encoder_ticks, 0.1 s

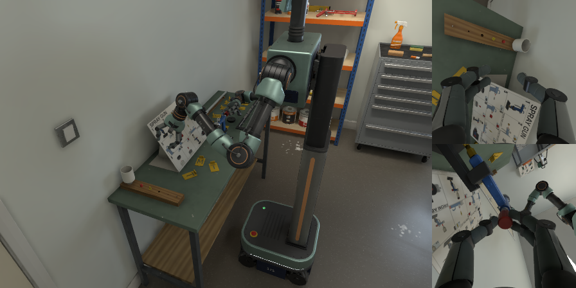R joints 2 17 76 107 -94 -166, 415 -127 164, 1 100 0, -90 1 44, 17, tips 0 -17 145, 12 16 146, -12 17 146. L joints 7 40 122 27 -97 -152, 511 391 263, 48 17 -86, 85 15 50, 45, tips 0 32 145, 12 -31 146, -12 -31 146. Torso joints 792. Base. Camera -146 1271 979, 34 -75 -57, -92 -40 -3
2070,2240,2910,3261,982,164,17,0,-17,145,12,16,146,-12,17,146,2131,2500,3440,2358,941,315,45,0,32,145,12,-31,146,-12,-31,146,792,0,0,2048

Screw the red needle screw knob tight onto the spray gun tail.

2067,2227,2917,3249,989,169,2,0,-7,141,12,9,144,-12,9,144,2132,2498,3440,2357,940,314,45,0,31,145,12,-31,146,-12,-30,146,792,0,0,2048
